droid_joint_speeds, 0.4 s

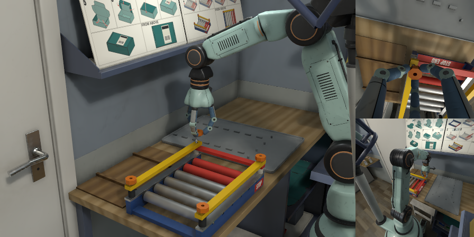R joints 8 6 100 4 63 -162, 433 -51 984, 1 3 -100, -88 47 1, 26, tips 0 -20 147, 18 10 146, -19 11 146. Torso joints 166. Base. Camera -49 1118 1527, 40 -84 -37, -90 -43 -1

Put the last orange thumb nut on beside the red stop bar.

[-0.03, 0.02, -0.02, -0.01, 0.00, -0.05, 0.92, 0.000, 0.000, 0.000, 0.000, 0.000, 0.000, 0.000, 0.000, 0.000, 0.000, 0.000, 0.000, 0.000]
